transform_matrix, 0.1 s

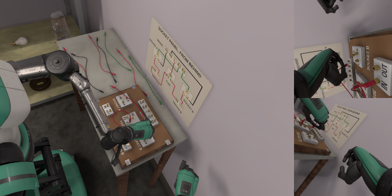R 617 -362 69, 41 40 -82, 58 58 57, 5, tips 18 32 107, 18 62 108, 6 44 74, -10 40 66, -22 39 60. L 573 -131 101, 45 64 -62, -82 57 -1, 0, tips 18 -37 106, 19 -54 108, 7 -45 62, -10 -42 56, -22 -42 51. Base. Camera 313 -462 900, 35 46 -82, 87 -48 10
right matrix: -0.706 0.580 0.407 0.617 0.708 0.578 0.405 -0.362 0.000 0.574 -0.819 0.069; gripper: 0.005; thumb: 0.018 0.032 0.107; index: 0.018 0.062 0.108; middle: 0.006 0.044 0.074; ring: -0.010 0.040 0.066; little: -0.022 0.039 0.060
left matrix: -0.355 -0.818 0.452 0.573 -0.514 0.575 0.637 -0.131 -0.781 -0.006 -0.625 0.101; gripper: 0.000; thumb: 0.018 -0.037 0.106; index: 0.019 -0.054 0.108; middle: 0.007 -0.045 0.062; ring: -0.010 -0.042 0.056; little: -0.022 -0.042 0.051
base: 0.000 0.000 0.000

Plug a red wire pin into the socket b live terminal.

right matrix: -0.706 0.580 0.407 0.618 0.708 0.578 0.404 -0.362 -0.001 0.574 -0.819 0.070; gripper: 0.006; middle: 0.007 0.044 0.074; little: -0.021 0.039 0.060
left matrix: -0.355 -0.814 0.459 0.574 -0.514 0.580 0.632 -0.131 -0.781 -0.012 -0.624 0.094; thumb: 0.018 -0.042 0.103; index: 0.020 -0.049 0.105; middle: 0.007 -0.045 0.063; little: -0.021 -0.041 0.051
